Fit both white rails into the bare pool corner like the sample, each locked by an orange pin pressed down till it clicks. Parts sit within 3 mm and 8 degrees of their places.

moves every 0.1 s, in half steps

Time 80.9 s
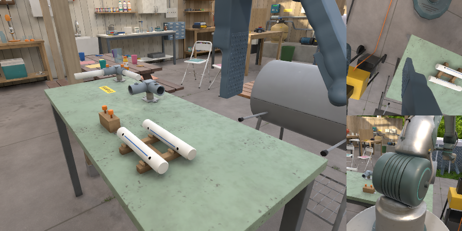C524 R517520312499600500433500574090e443402285

R497498500
B501502500
B504506500
R496496502 B508512500
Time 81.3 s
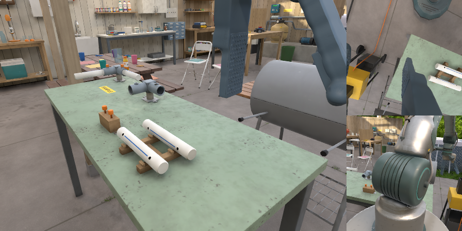C524 R517520312499600500433499575090e443402286

B512519500
B516526500
B520532500
B524537500
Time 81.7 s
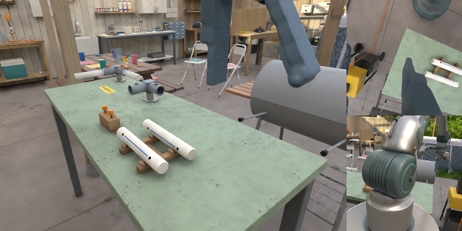C524 R515520326499600500433499575090e441402297

B527542500
B530547500
B533552500
B536556499
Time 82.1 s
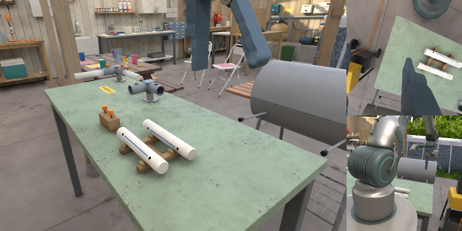C524 R512520345499600500433499575090e438402318

B538559499
B539562500
B540564500
B541566500
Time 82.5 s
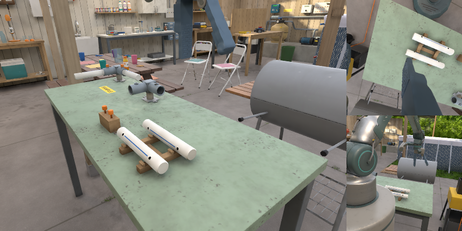C524 R508520374499600500433499575090e433402347

B542566500
B542566500
B542565500
B541564499
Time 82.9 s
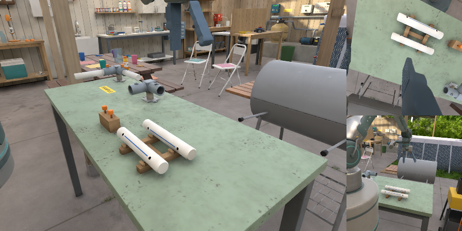C524 R503520405499600500433499575090e428402378

B540563500
B538560500
B536557500
B534553499
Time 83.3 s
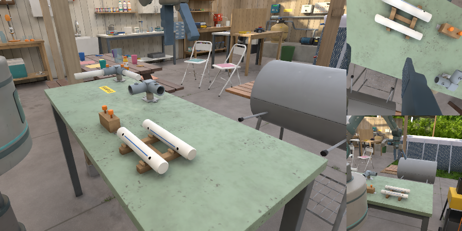C524 R498520436499600500434500575090e424402406

B531549500
B528544500
B525539500
B521533500
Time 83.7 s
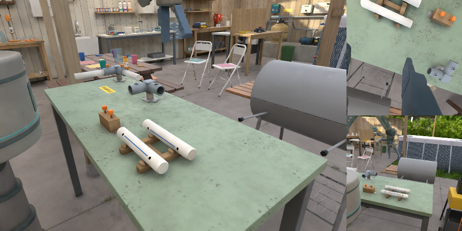C524 R494520457499600500434500575090e420402428

B517527500
B513521500
B510515500
B505508500
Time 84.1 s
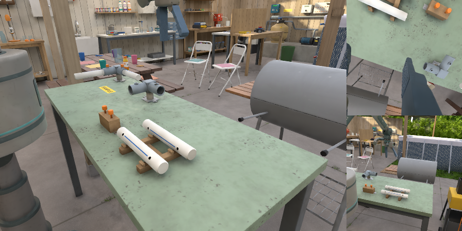C524 R493520465499600500434500575090e418402438

hold
hold
hold
hold
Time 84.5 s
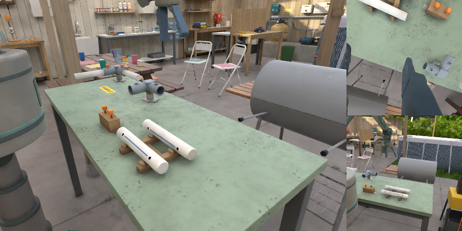C524 R493520465499600500434499575090e418402439

hold
R496498502
hold
hold
R497500500
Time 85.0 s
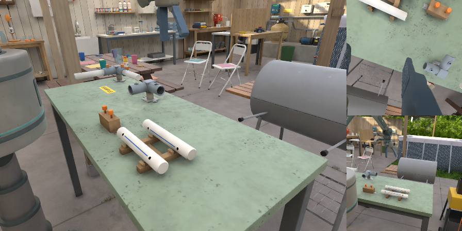C524 R493520466499600500434499575090e418402439

R497508500e505514504
R497518500e503526503
R494530500e503540503
R496540502e503548503
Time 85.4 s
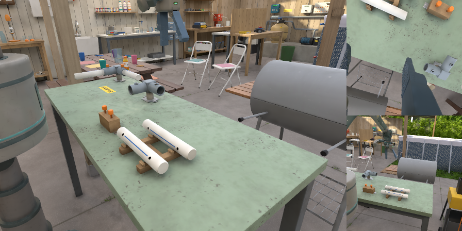C524 R493525466499600500434499575090e418406439

R497550500e507554504
R497556500e510556504
R497550500e506552502
R496544499e503550503
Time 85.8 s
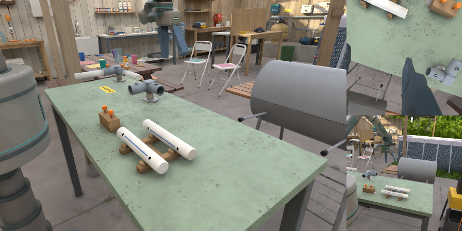C524 R493536466499600500434499575090e419416439

R497538500e502548501
R496542499e503550503
R497542500e503550503
R497544500e505550504
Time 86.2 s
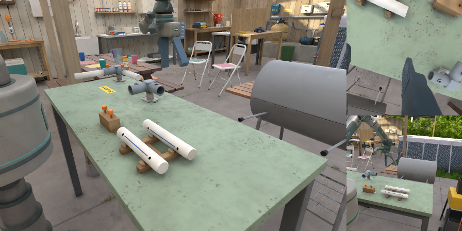C524 R493544466499600500434499575090e419425439

R497540500e503548503
R497540500e503548503
R497540500e503548503
R497542500e503548503
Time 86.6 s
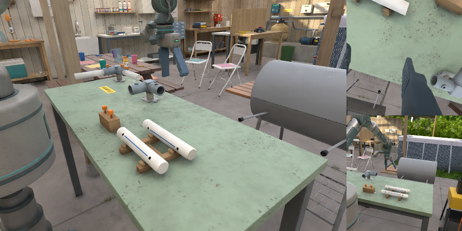C524 R493554466499600500434499575090e419434439

R497544500e503550503
R497546500e503552503
R497544500e503552503
R497544500e503550503
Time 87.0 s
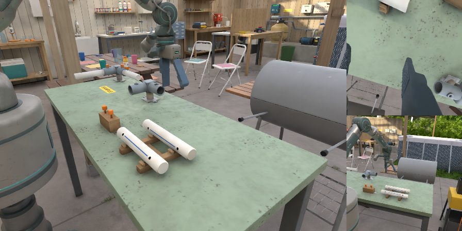C524 R493564466499600500434499575090e419444439

R497538500e502548501
R496532499e499544502
R497520500e499534502
hold
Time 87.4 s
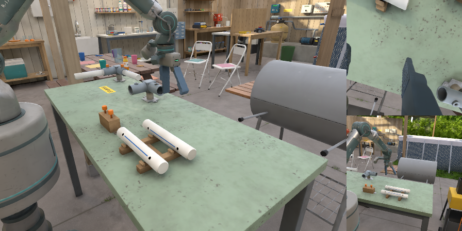C524 R493570466499600500434499575090e418452439

hold
hold
hold
hold
hold
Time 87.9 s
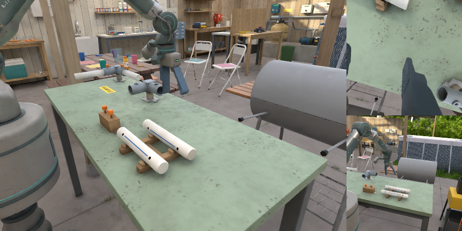C524 R493570466499600500434499575090e419452439

E500507
E501528
E502561
E503595
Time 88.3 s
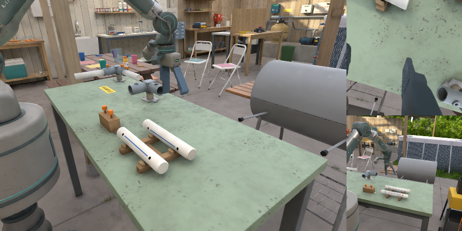C524 R493570466499600500434499575090e419452439

E504620
E504629
E504619
E503593
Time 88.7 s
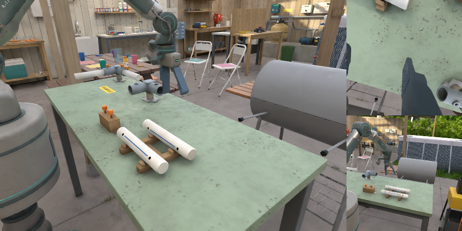C524 R493570466499600500434499575090e419452439

hold
hold
hold
hold
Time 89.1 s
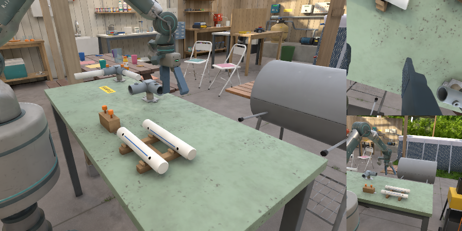C524 R493570466499600500434499575090e419452439

hold
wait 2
R495500490498492499462
R493502478500484497500
R490504464501474496500
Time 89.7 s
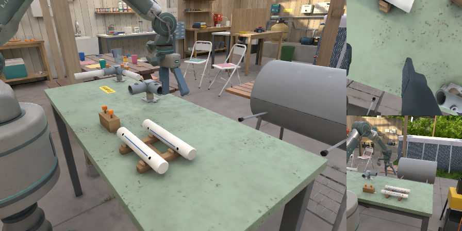C524 R493571464500600500430500571089e418452438

R490504453500466494500
R491504449499462493500
R490506449498462494500
R490506449498462494500
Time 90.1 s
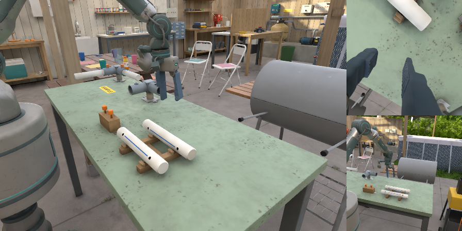C524 R491572454504600501414503552052e416449434

R489506449499462494500
R490506447499462494500
R490506448500462494500
R490506449498462494500
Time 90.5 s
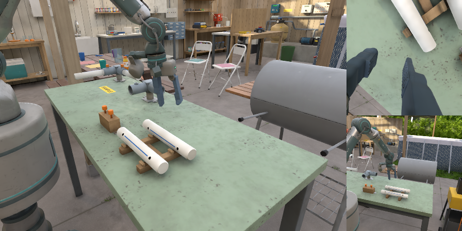C524 R490574444508600502404507527052e414446428

R488506449499462494500
R490506449499462494500
R490506449497462492500
R490506448498462492500
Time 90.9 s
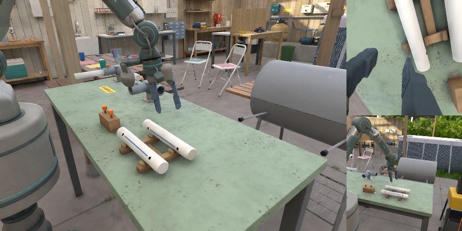C524 R488576432512599504401513497052e413445423

R490506449498462494500
R490506448499462494500
R489508448499460494500
R488506450498460493500
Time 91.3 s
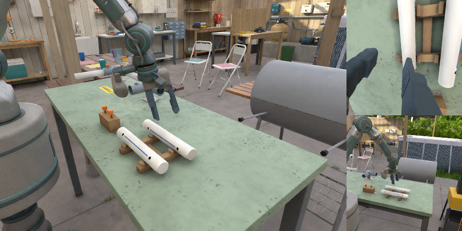C524 R487578422515598508406517470052e412444417

R487506450498462495500
R488506452498464495500
R490506453499464495500
R492504461499470494500
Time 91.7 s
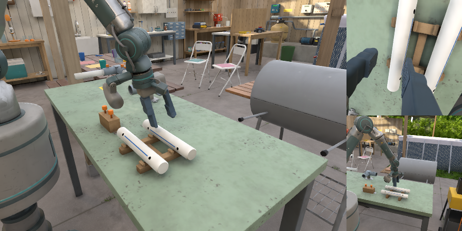C524 R485579413516598511416520450052e412444411

R494502472498480496500
R495500488498490499500
hold
hold
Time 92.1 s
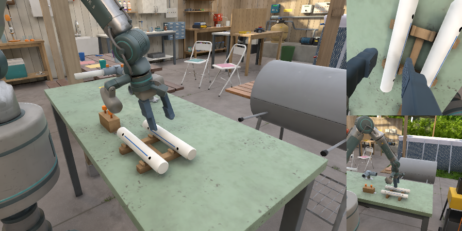C524 R485580410517598512421521442052e412444409

hold
hold
R496496499
R494494500
hold
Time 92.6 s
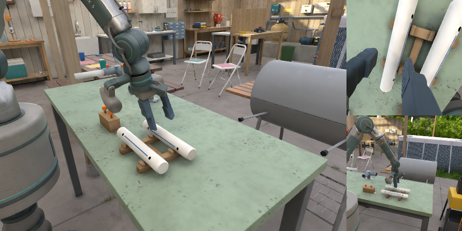C524 R484580410517598512421521442052e412444409

hold
hold
R503516503
R506534505
R510548510
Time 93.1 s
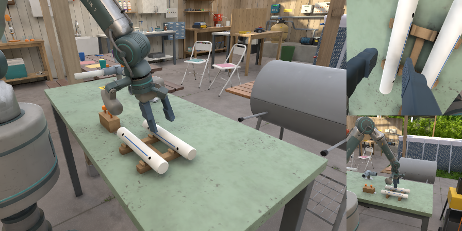C524 R485583410516598512421520442052e414446409

R510550510
R507546510
R506540505501500499500
R506530505
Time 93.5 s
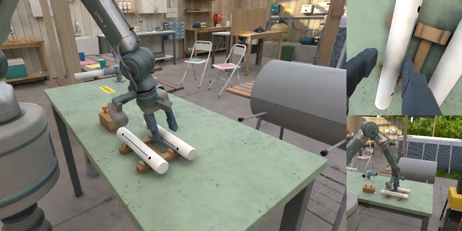C524 R487592412516598512421520442052e422452409

R506522505501500499460
R503510506500500500460
R502500504499500499460
R499496501
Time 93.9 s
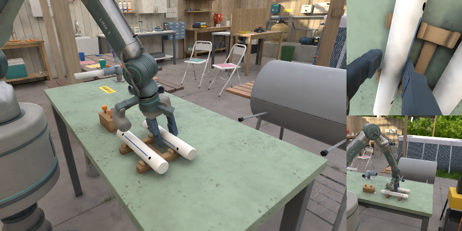C524 R488596413516598513421521442044e424454410

R497496500500500500464
hold
hold
hold
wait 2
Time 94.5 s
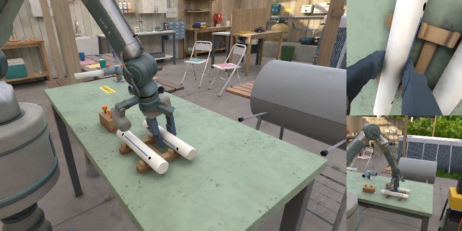C524 R488596413516598512421521442036e424454410

R497474500
R496448502
R488420510500504503500
R475410523502510510500
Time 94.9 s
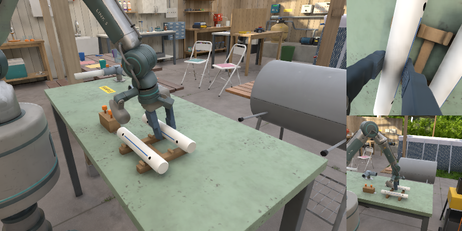C524 R488588413516598512420520443036e419449410

R459422541504516517500
R446444556505522525500
R435468566505526529500
R433478568504528529500
